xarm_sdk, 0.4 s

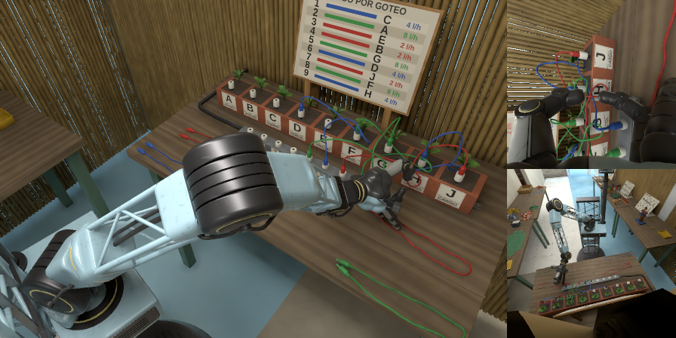R 866 -295 129, 91 -26 -34, -37 -9 -93, 22, tips 0 -24 157, 30 123 159, 0 22 160, -30 122 159. Base. Camera 120 -594 953, 42 56 -72, 76 -65 -6
arm.set_servo_cartesian([865.5, -294.9, 129.0, -110.0, -9.9, -102.1])
arm.set_gripper_position(123)
arm.move_thumb(0.0, -23.7, 157.3)
arm.move_index(30.3, 122.9, 158.6)
arm.move_middle(0.0, 21.5, 160.0)
arm.move_ring(-30.3, 122.5, 158.7)
base.move(0.0, 0.0, 0.0)

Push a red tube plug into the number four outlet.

arm.set_servo_cartesian([818.0, -308.5, 128.1, -109.8, -10.0, -102.1])
arm.move_thumb(0.0, -24.4, 157.5)
arm.move_index(30.3, 125.5, 156.2)
arm.move_middle(0.0, 21.9, 160.2)
arm.move_ring(-30.3, 123.1, 158.4)
